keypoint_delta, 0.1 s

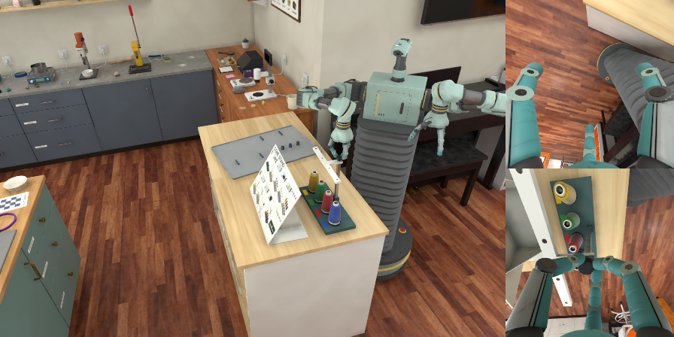R 349 928 1402, 0 100 1, 93 0 -36, 16, tips 0 -17 146, 7 10 143, -7 17 145. L 725 855 1362, 0 100 0, -90 0 43, 142, tips 0 82 147, 71 -41 147, -71 -41 147. Base. Camera 1232, -3 57 82, 100 5 0

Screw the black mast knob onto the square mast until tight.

R497500499516500494484500500t501517491i496496498m506470488 L500500500 B500500500
